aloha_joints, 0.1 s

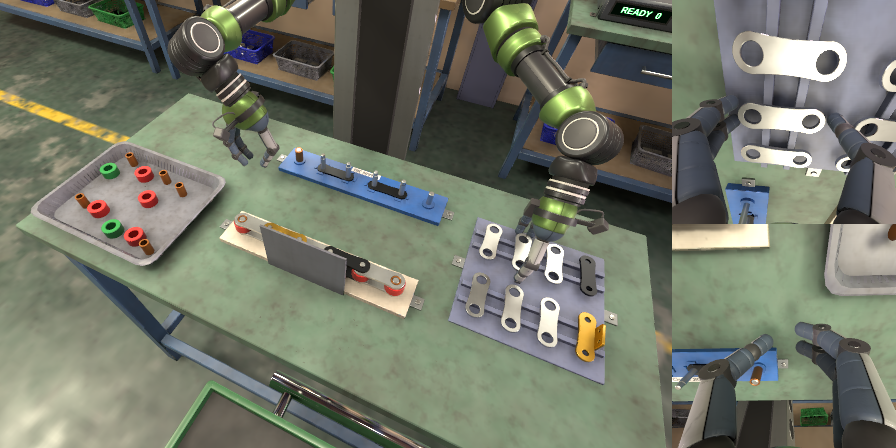R joints 17 -20 107 40 -93 84, 331 -222 917, -1 0 -100, -19 -98 0, 24, tips 0 -21 145, 12 20 147, -12 20 147. L joints 26 -8 89 30 -52 128, 429 344 861, -2 0 -100, 97 -23 -2, 98, tips 0 58 146, 12 -57 146, -12 -57 147. Torso joints 816. Base. Camera 884 43 1439, -62 -9 -78, -18 98 2
[0.455, -0.144, 1.545, 0.527, -0.913, 2.237, 0.78, 0.000, 0.058, 0.146, 0.012, -0.057, 0.146, -0.012, -0.057, 0.147, 0.294, -0.344, 1.875, 0.697, -1.615, 1.468, 0.19, 0.000, -0.021, 0.145, 0.012, 0.020, 0.147, -0.012, 0.020, 0.147, 0.816, 0.000, 0.000, 0.000]

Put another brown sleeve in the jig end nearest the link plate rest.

[0.454, -0.143, 1.544, 0.526, -0.913, 2.238, 0.78, 0.000, 0.058, 0.146, 0.012, -0.057, 0.146, -0.012, -0.057, 0.147, 0.440, -0.245, 1.788, 0.694, -1.606, 1.486, 0.19, 0.000, -0.020, 0.145, 0.012, 0.021, 0.147, -0.012, 0.020, 0.147, 0.816, 0.000, 0.000, 0.000]
